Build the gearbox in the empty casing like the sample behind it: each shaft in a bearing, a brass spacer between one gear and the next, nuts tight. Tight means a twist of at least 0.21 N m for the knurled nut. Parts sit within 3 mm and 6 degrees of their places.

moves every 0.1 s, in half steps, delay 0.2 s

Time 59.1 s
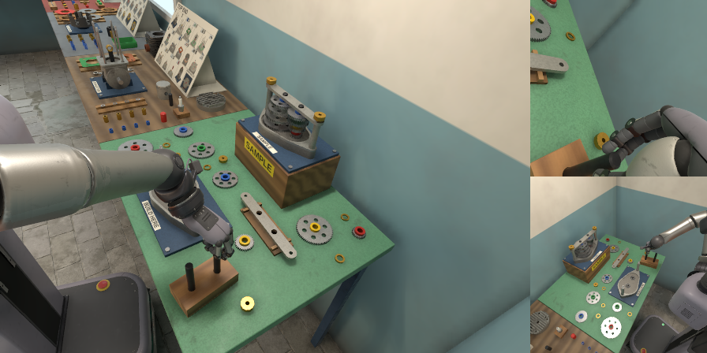C541 R492629340500600500589500455011t513527605i520550606m505551606r492534555e444546291

Rt500505499i500497499m500498499
Rt501509497i499496498m500497498r500500498
Rt501512496i499494498m500495497
Ri499495498r500500497
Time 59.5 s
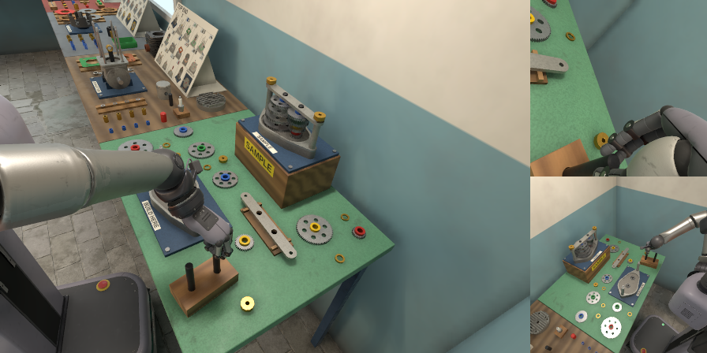C541 R492629340500600500589500455009t513528605i520548606m505550606r492534555e444545291

Rt501512496i499493498m500493497
Rr500500498
Rr500500498
Rr500500498
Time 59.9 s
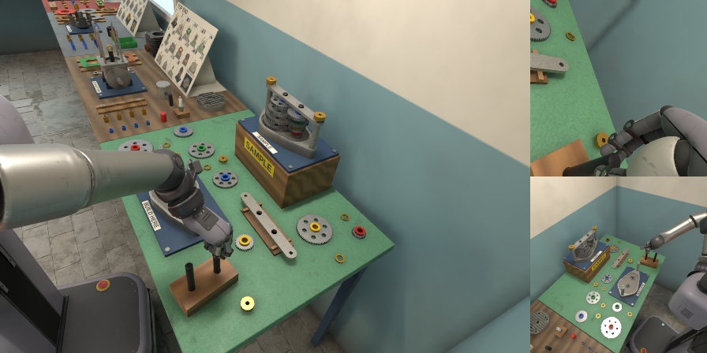C541 R492629340500600500589500455007t513529604i520548606m506550605r492534552e444546291

hold
Rr500500498
hold
hold
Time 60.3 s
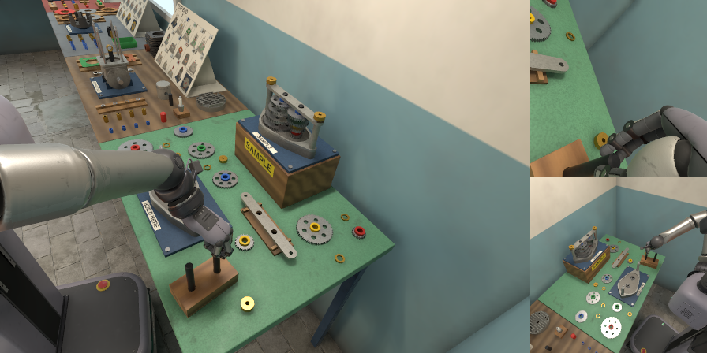C541 R492629340500600500589500455007t513529604i520548606m506549605r492534550e444546291

Rr500501498
hold
R498492501
R498482501
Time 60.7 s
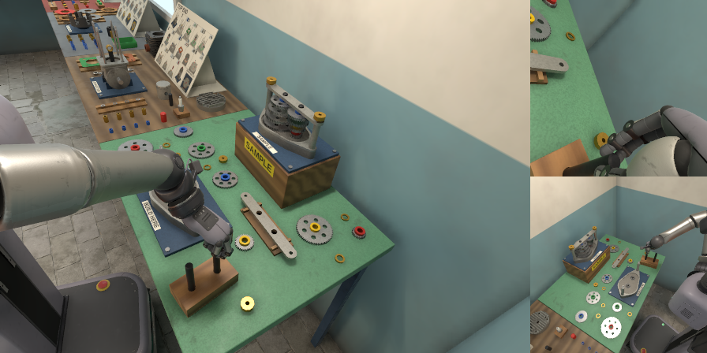C541 R492629340500600500589500455007t513529604i520548606m506549605r492535548e444546291

R499468502r500501499
R499452502
R497432505
R493418511e471486486
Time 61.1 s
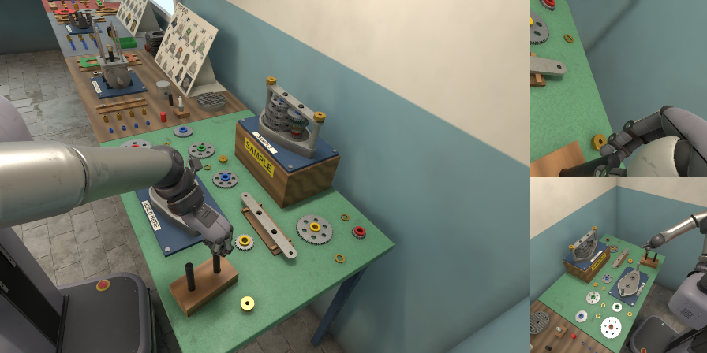C541 R492625340500600500589500455007t513529604i520548606m506549605r492536547e442544290

R485416525e482494489
R475424537e498504494
R475442541e509506502
R479460534e509502508
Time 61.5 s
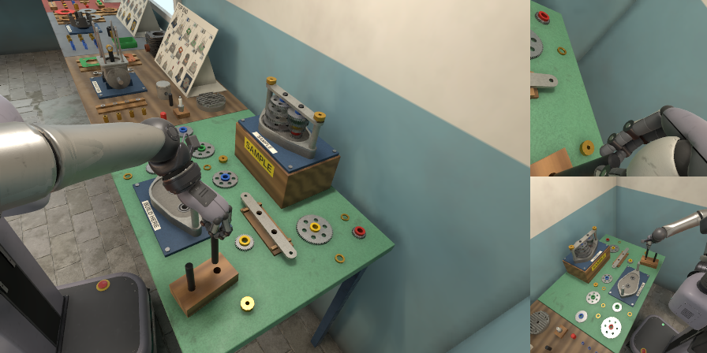C541 R490612343500600500589500455007t513529604i520548606m506549605r492536547e438543288

R486478523
hold
hold
hold
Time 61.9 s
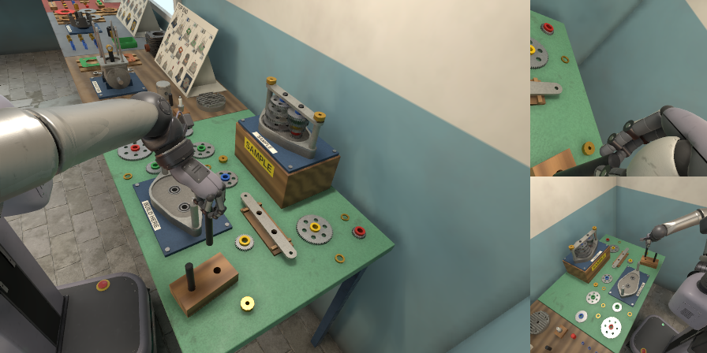C541 R487607347500600500589500455007t513529604i520548606m506549605r492536547e439543289

R498494501
R499474502500498500500e499508490
R499448502500494500500e500516479
R496414507500486500500e502524472
